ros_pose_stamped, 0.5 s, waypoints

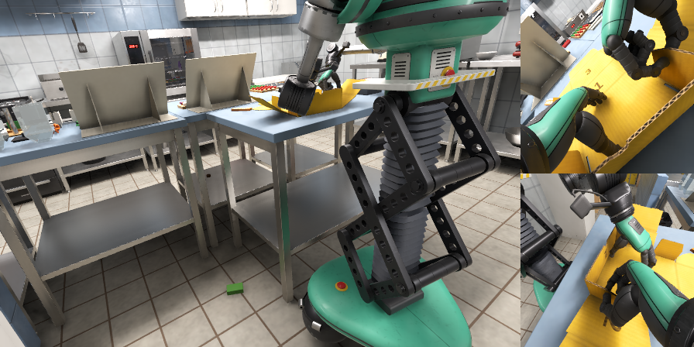R 479 -116 918, -47 -15 -87, -7 99 -13, 0, tips 17 36 106, 19 51 107, 6 45 63, -10 43 56, -22 42 50. L 505 16 875, 3 -2 -100, -98 18 -3, 96, tips 16 12 122, 21 -106 124, 4 -105 125, -12 -107 121, -28 -104 102. Base. Camera -559 660 1117, 86 -32 -40, -38 -92 -9
right_pose: {position: {x: 0.4789, y: -0.1157, z: 0.9179}, orientation: {x: 0.020, y: -0.967, z: 0.071, w: 0.244}}
right_gripper: {position: 0.0000}
right_thumb: {thumb_x: 0.0173, thumb_y: 0.0362, thumb_z: 0.1056}
right_index: {index_x: 0.0194, index_y: 0.0509, index_z: 0.1067}
right_middle: {middle_x: 0.0064, middle_y: 0.0448, middle_z: 0.0629}
right_ring: {ring_x: -0.0102, ring_y: 0.0434, ring_z: 0.0557}
right_little: {little_x: -0.0220, little_y: 0.0421, little_z: 0.0504}
left_pose: {position: {x: 0.5045, y: 0.0155, z: 0.8750}, orientation: {x: -0.642, y: 0.767, z: -0.018, w: 0.005}}
left_gripper: {position: 0.0960}
left_thumb: {thumb_x: 0.0163, thumb_y: 0.0119, thumb_z: 0.1222}
left_index: {index_x: 0.0212, index_y: -0.1058, index_z: 0.1240}
left_middle: {middle_x: 0.0042, middle_y: -0.1046, middle_z: 0.1248}
left_ring: {ring_x: -0.0122, ring_y: -0.1067, ring_z: 0.1213}
left_little: {little_x: -0.0280, little_y: -0.1045, little_z: 0.1021}
base: {forward: 0.0000, left: 0.0000, turn_left: 0.000}

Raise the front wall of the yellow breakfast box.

right_pose: {position: {x: 0.4834, y: -0.1161, z: 0.9091}, orientation: {x: 0.019, y: -0.964, z: 0.076, w: 0.255}}
right_gripper: {position: 0.0005}
right_thumb: {thumb_x: 0.0186, thumb_y: 0.0475, thumb_z: 0.1001}
right_index: {index_x: 0.0217, index_y: 0.0412, index_z: 0.1011}
right_middle: {middle_x: 0.0063, middle_y: 0.0448, middle_z: 0.0632}
right_ring: {ring_x: -0.0105, ring_y: 0.0428, ring_z: 0.0560}
right_little: {little_x: -0.0216, little_y: 0.0421, little_z: 0.0504}
left_pose: {position: {x: 0.5030, y: 0.0165, z: 0.8663}, orientation: {x: -0.640, y: 0.768, z: -0.019, w: 0.008}}
left_gripper: {position: 0.0866}
left_thumb: {thumb_x: 0.0133, thumb_y: 0.0073, thumb_z: 0.1225}
left_index: {index_x: 0.0206, index_y: -0.1056, index_z: 0.1239}
left_middle: {middle_x: 0.0043, middle_y: -0.1037, middle_z: 0.1259}
left_ring: {ring_x: -0.0120, ring_y: -0.1073, ring_z: 0.1218}
left_little: {little_x: -0.0284, little_y: -0.1040, little_z: 0.1024}
base: {forward: -0.0001, left: -0.0001, turn_left: 0.000}
